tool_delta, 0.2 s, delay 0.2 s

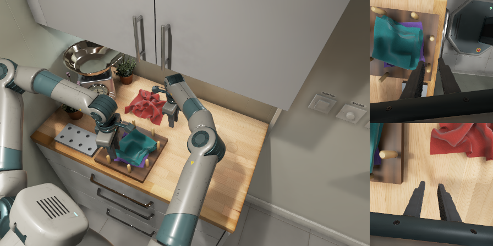R 9 1033 793, 1 100 2, 43 -2 90, 28. L -214 932 561, 0 100 0, -16 0 -99, 31. Base. Camera 1092, 5 79 61, 100 -6 0

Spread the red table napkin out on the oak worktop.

R572498504499500501500 L500501500500500500500 B500500500
